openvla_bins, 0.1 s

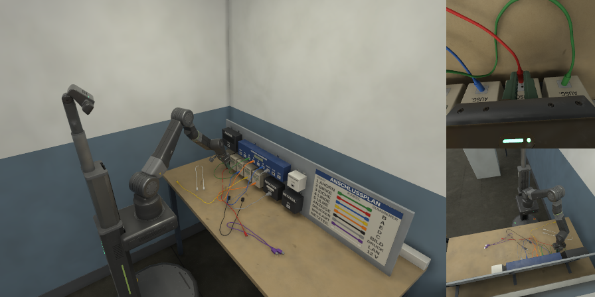R 36 135 1920, 34 73 60, -55 -36 75, 10. Base. Camera 1053, -3 -89 -45

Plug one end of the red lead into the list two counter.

131 127 130 128 128 128 0 128 128 128
